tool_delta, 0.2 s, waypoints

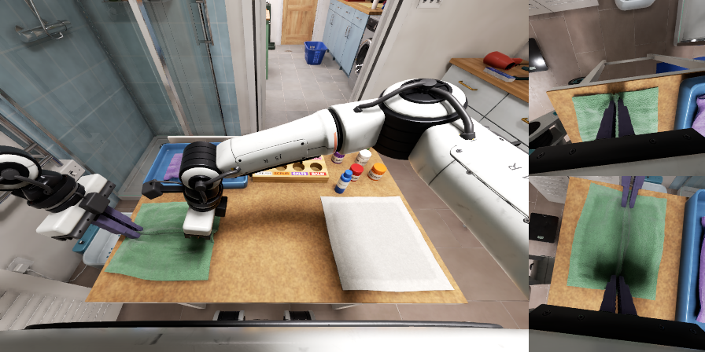R -156 453 190, -23 97 0, 0 0 100, 5. L -346 455 189, 23 97 0, -1 0 100, 6. Base. Head 0 50. Camera 473, 0 76 64, 100 0 0

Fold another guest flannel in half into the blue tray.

R511500451500499500495 L489499449500500500499 B499500500
